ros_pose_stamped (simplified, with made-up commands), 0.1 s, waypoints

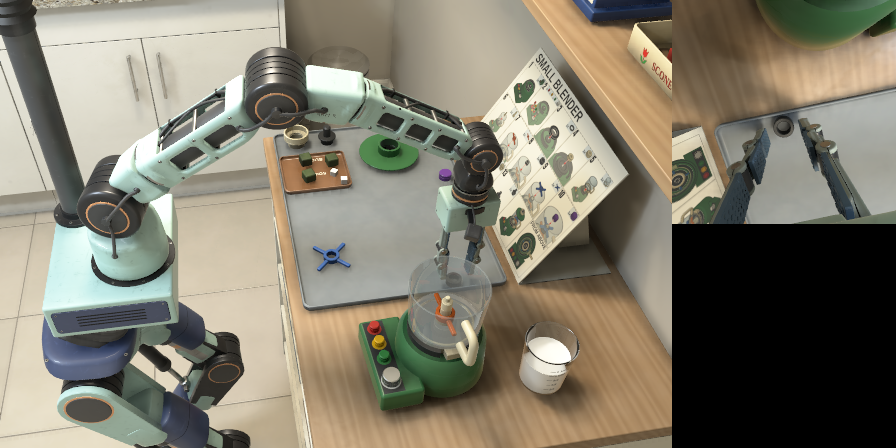R 624 -70 56, -1 0 -100, -100 -7 1, 43. Base. Camera 246 -964 1080, 12 71 -70, 99 -16 0
pose: {position: {x: 0.6238, y: -0.0699, z: 0.0559}, orientation: {x: 0.732, y: -0.681, z: -0.004, w: 0.004}}
gripper: {position: 0.0428}
base: {forward: 0.0000, left: 0.0000, turn_left: 0.000}

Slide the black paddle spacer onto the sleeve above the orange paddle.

pose: {position: {x: 0.6236, y: -0.0709, z: 0.0379}, orientation: {x: 0.732, y: -0.681, z: -0.006, w: 0.000}}
base: {forward: 0.0000, left: -0.0002, turn_left: 0.000}
